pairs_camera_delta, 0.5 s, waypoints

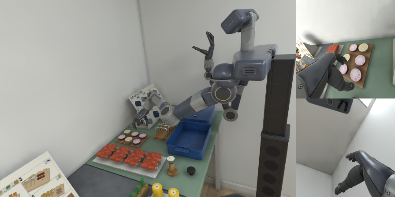R 345 -380 1145, -70 -72 7, 62 -64 -46, 96, tips 15 -12 123, 21 106 124, 4 106 125, -13 107 122, -28 104 102. L -49 200 1265, 14 94 32, 95 -22 23, 71, tips 15 -4 125, 23 -90 126, 6 -90 125, -10 -40 67, -22 -39 59. Base. Camera 694, -13 -94 -33

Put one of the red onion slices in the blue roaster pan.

R: position x=+0 y=+0 z=+0 thumb thumb_x=+0 thumb_y=+0 thumb_z=+0 index index_x=+0 index_y=+0 index_z=+0 ring ring_x=+0 ring_y=+0 ring_z=+0 | L: position x=+9 y=+71 z=+23 rotation rx=+0.1 ry=+0.0 rz=+0.1 grip=+1 thumb thumb_x=+0 thumb_y=+0 thumb_z=+0 index index_x=+0 index_y=+0 index_z=+0 middle middle_x=+0 middle_y=+0 middle_z=+0 ring ring_x=+0 ring_y=+0 ring_z=+0 little little_x=+0 little_y=+0 little_z=+0 | base forward=+0 left=+0 turn_left=+0.0
